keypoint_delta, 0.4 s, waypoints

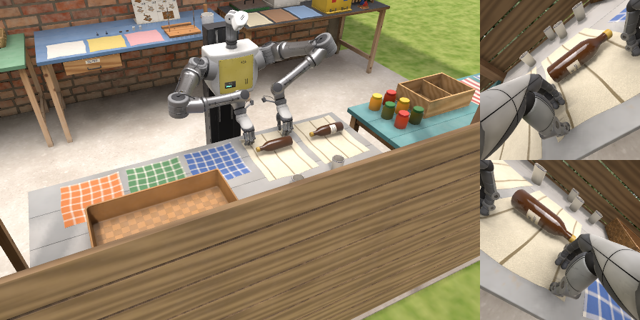R 48 1172 1645, 0 100 0, 42 0 -91, 37, tips 14 23 134, 25 76 135, 6 76 135, -11 75 131. L 239 1172 1733, 0 100 0, -42 0 91, 38, tips 14 -23 134, 25 -77 136, 6 -76 135, -11 -73 132. Base. Camera 1188, 0 62 78, 100 0 0

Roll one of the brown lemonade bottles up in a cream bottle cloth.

R502502496506500488494500512t501507500i500492500m500493500r500492500 L501502495507500490497500514t501493500i500509500m500507500r500510500 B500500500
